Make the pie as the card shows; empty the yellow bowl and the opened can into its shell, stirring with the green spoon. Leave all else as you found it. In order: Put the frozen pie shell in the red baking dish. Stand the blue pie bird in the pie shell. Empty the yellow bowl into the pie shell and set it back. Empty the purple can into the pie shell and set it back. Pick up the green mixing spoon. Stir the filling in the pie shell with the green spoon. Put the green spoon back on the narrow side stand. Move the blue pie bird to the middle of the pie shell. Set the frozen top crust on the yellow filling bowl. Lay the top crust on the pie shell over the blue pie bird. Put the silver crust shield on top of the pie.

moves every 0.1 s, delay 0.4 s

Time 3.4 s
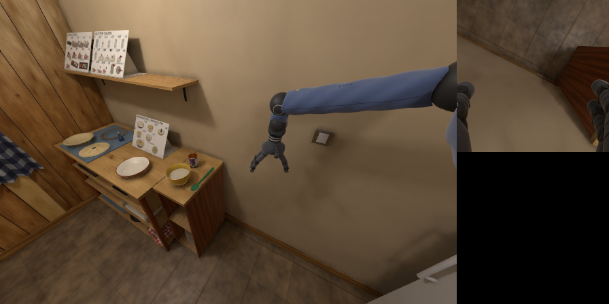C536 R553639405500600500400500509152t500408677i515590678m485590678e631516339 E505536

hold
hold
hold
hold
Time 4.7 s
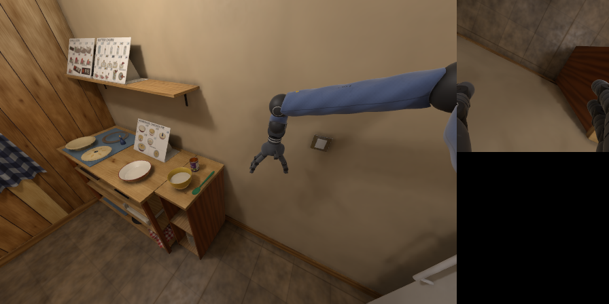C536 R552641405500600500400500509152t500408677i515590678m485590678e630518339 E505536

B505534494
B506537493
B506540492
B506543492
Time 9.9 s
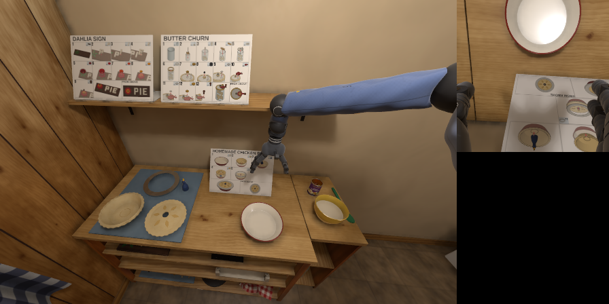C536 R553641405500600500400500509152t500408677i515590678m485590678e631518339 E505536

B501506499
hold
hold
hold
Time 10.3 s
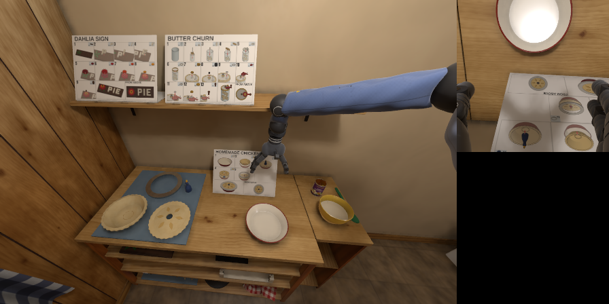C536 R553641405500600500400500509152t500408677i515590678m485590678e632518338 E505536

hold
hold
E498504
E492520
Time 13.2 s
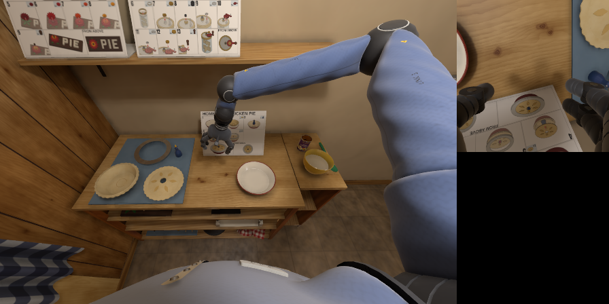C549 R476653387477596517406474521089t500438677i515550678m485550678e597533367 E500549

R443515475503506508500t500512500i500488500m500488500
R443516475504506509500t500512500i500494500m500494500e459530506
R443516475504506509500t500512500i500495500m500495500e458532504
R443516475503506509500t500512500i500496500m500496500e457534501
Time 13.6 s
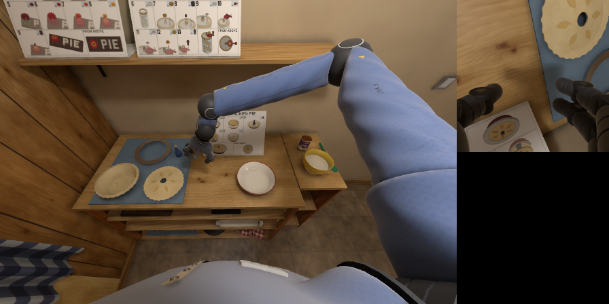C549 R452660377468592524412462529063t500450677i515536678m485536678e580544372 E500549

R442516476503506509500i500499500m500499500e455534499
R443516476503505509500t500506499i500494499m500494499e456532497
R443516475503505509500t500503500i500499500m500499500e457535495
R443516475502505509500t500505499i500496499m500496499e458537492
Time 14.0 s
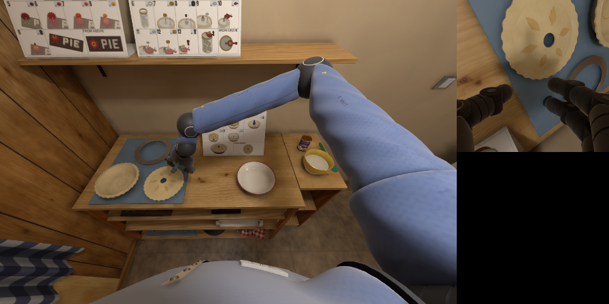C549 R428666367460586530420451534041t500464677i515528678m485528678e560556374 E500549

R443516476502505509500t500512497i500492498m500492498e457536489
R444516476503505510500t500502500i500499500m500499500e458534487
R446516477503505509500i500503501m500503501e460533486
R451515478502504508500e463529485
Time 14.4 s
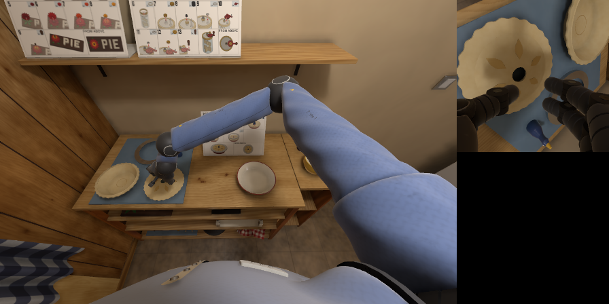C549 R404673357452580536430441539031t500471676i515525678m485525678e541570372 E500549

R462511483502503507500e473520488
R476506489502502505500e483512492
R490503496501501503500e494504497
R498501498
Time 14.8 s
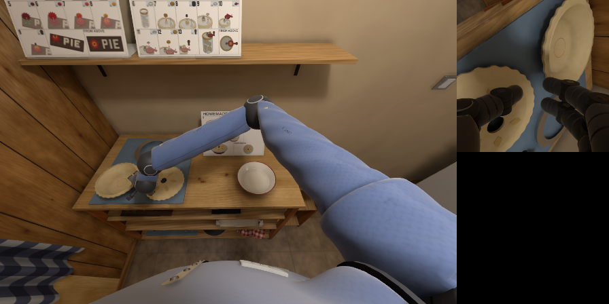C549 R381680348446573542440432542028t500474676i515524678m485524678e522583366 E500549

hold
hold
hold
hold
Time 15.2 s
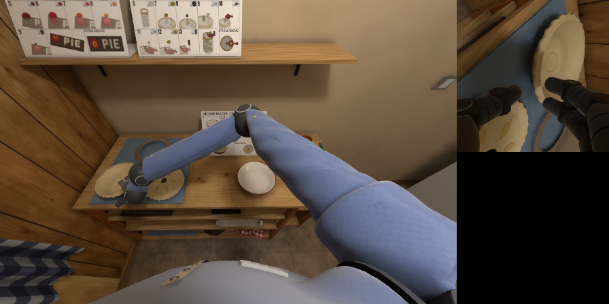C549 R375682345444570544444429543029t500473676i515525678m485525678e518587364 E500549

R499498499
hold
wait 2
R495503499
R489508500
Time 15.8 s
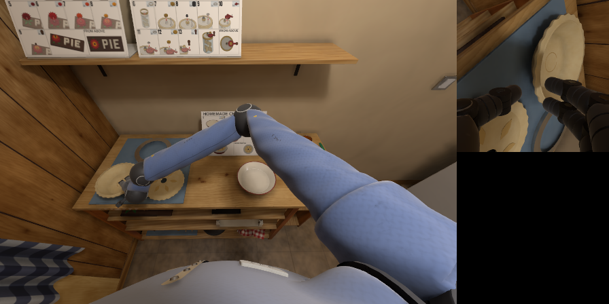C549 R375681345443570544445428542029t500473676i515525678m485525678e518586364 E500549

R483513500
R479516501t500503500i500497500m500497500e492526489
R479517502t500505499i500496499m500496499e493529488
R482517503t500502500i500497500m500497500e494528488
R485514505t500506499i500495499m500495499e498524490
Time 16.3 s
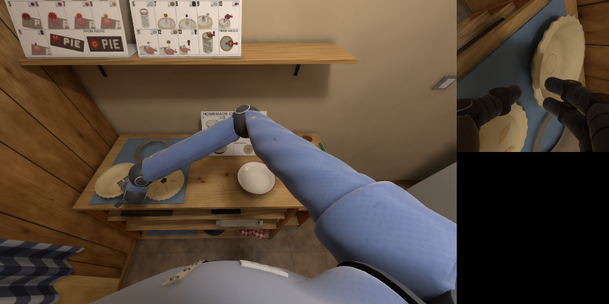C549 R371684345443570544445428542029t500473676i515525678m485525678e514589362 E500549

R489513506t500513496i500490497m500490497e498518492
R492510506t500502500i500498500m500498500e496507495
R494509504t500495501i500502501m500502501
R497508503t500491503i500504502m500504502
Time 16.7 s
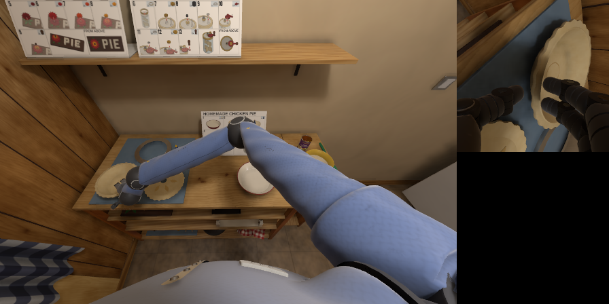C549 R363691347444570544444429543023t500477676i515522678m485522678e512601357 E500549

Rt500495501i500502501m500503501
Rt500499501
hold
Ri500499500m500499500
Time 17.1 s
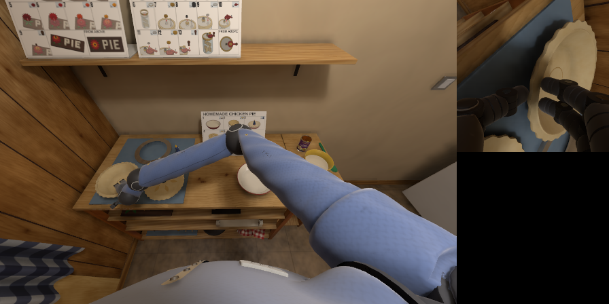C549 R359696350443570544445428542020t500479675i515522678m485521678e510603356 E500549

R500498499
R500498499i500498500
R500498499
Ri500498500
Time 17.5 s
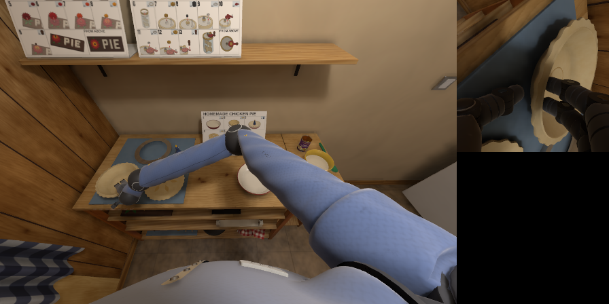C549 R360696349443570544445428542024t500477677i515524679m485522678e510603355 E500549

hold
Ri500498499
hold
R500499499i500498499
R499501500
R497502501
R497503502e500508497
R497503502e503513496
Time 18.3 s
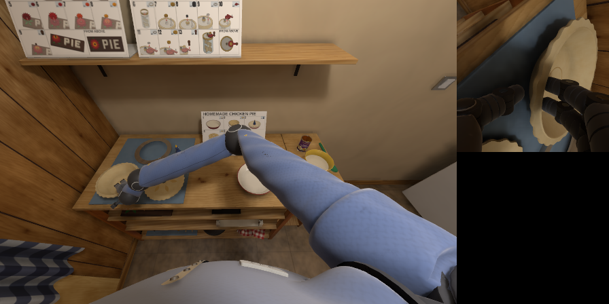C549 R359696349443570544445428542022t500477677i515522678m485521678e510603355 E500549

R498503502i500501500e504514495
R502498498e499496501
Rt500497501
hold
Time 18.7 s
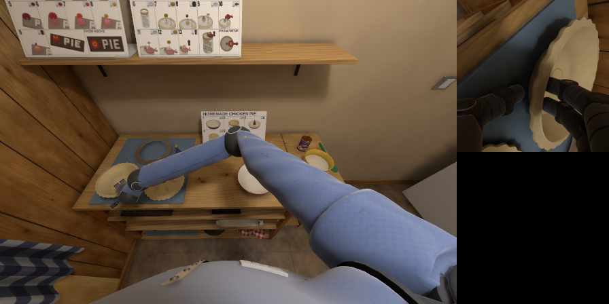C549 R358697350443570544445428543020t500478676i515521678m485521678e510606354 E500549

Rt500499500
hold
hold
Rt500505500i500495500m500495500
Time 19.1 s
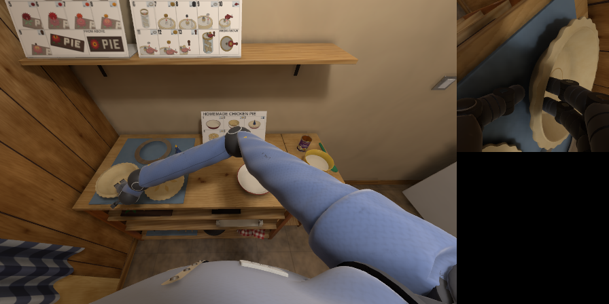C549 R358697350443570544445428542022t500477677i515522678m485521678e510605355 E500549

hold
Rt500505500i500495500m500495500
Rt500505500i500500499m500494500
Rt500505500i500501500m500499500
Rt500505500
Rt500505500
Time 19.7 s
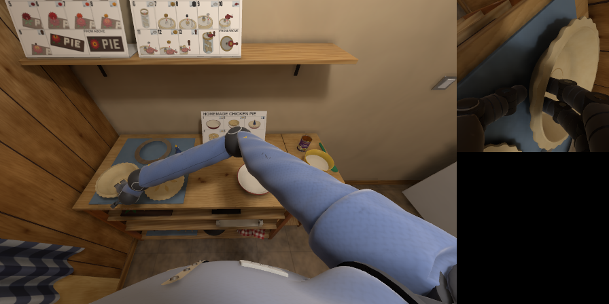C549 R358697350443570544445428542014t500482677i515519678m485517678e510605354 E500549

Rt500505500
Rt500500499i500498499m500498499
Rt500502499i500496499m500495499
Rt500502498i500495498m500494498
Rt500503499i500496499
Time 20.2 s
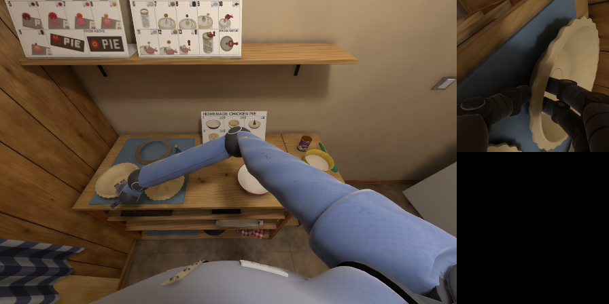C549 R358697350443570544445428542007t500489677i515520678m485517679e510605354 E500549

Rt500503499i500497499
hold
hold
Rm500496499
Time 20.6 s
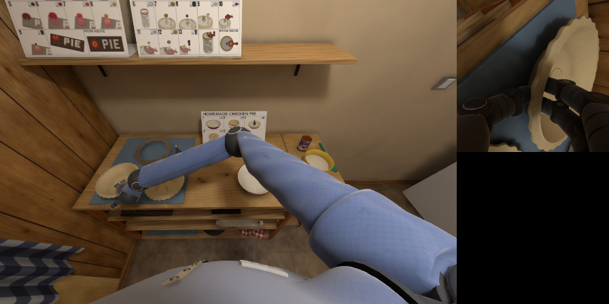C549 R358697350443570544445428542002t500491676i515517677m485514678e510605355 E500549

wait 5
R501500500
hold
hold
hold
R500498499502500502500
R500496499503500504500
R500493499505500507500e508499504
R501489498507500509500e512501504
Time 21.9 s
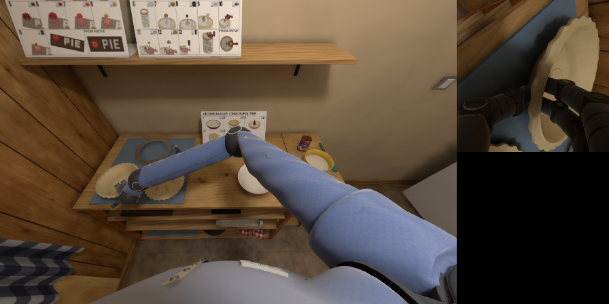C549 R358697350443570544445428542002t500491675i515517677m485514678e510605355 E500549

R502484498509500512500e511497505
R503480499510500513500e506488507
R507478498511500514500e502482508
R513476498510500513500e500480508
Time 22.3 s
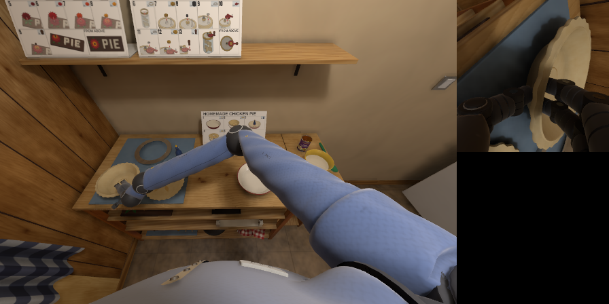C549 R358694350438562548451421537003t500490676i515517678m485514678e513604356 E500549

R522477500509500511500i500494498m500493497e508486508
R529480500507500509500e518496507
R537485501505500506500e531510506
R544489501503500504500e545521504
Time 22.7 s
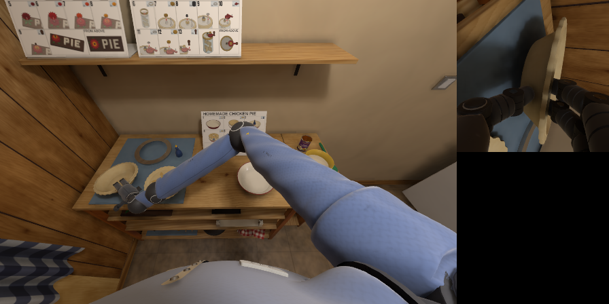C549 R361685350429543555466410526004t500491675i515519679m485516679e515599359 E500549

R551493501502500503500e558530500
R555494501e568536495
R556494502e566529494
R556495502e557510499
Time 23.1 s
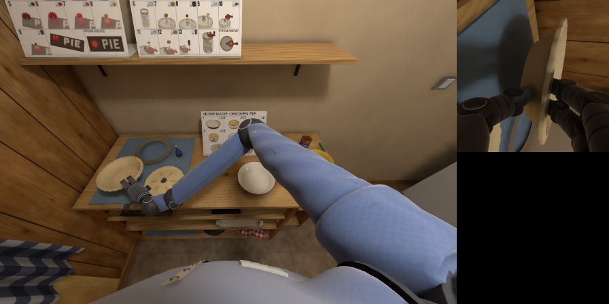C549 R376679351426534557473406521004t500491675i515519679m485516679e529602361 E500549

R554495502e548494503
R554496502e546490503
R554496501e547490501
R555495501e549490499
